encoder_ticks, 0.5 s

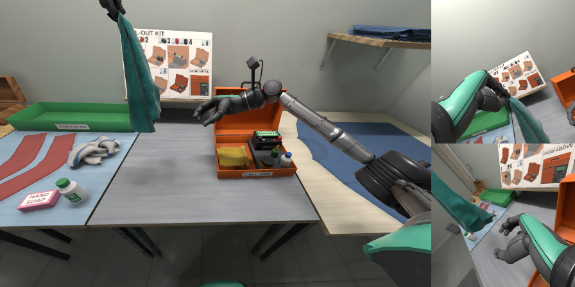R joints 62 54 -44 97 111 -56 35, 550 -102 1030, -32 83 -45, 95 29 -14, 40, tips 15 19 124, 24 74 125, 6 74 125, -10 40 66, -21 39 59. L joints 104 30 -48 94 57 -84 45, 598 61 1280, 37 -26 -89, -90 14 -42, 0, tips 13 -38 125, 24 -47 125, 6 -50 125, -10 -43 56, -22 -42 51. Torso joints 220. Base. Head -16 33. Camera 165 -25 1277, 71 -23 -66, -27 -96 4
2753,2658,1550,3149,3316,1408,2441,40,15,19,124,24,74,125,6,74,125,-10,40,66,-21,39,59,3234,2394,1499,3120,2693,1088,2565,0,13,-38,125,24,-47,125,6,-50,125,-10,-43,56,-22,-42,51,220,0,0,2048,1866,2420

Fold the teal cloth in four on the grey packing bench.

2753,2658,1550,3149,3316,1408,2441,40,15,19,124,24,74,125,6,74,125,-10,40,66,-21,39,59,3234,2395,1499,3120,2693,1088,2565,0,17,-58,117,21,-39,122,5,-42,121,-11,-43,56,-21,-41,51,220,0,0,2048,1866,2419
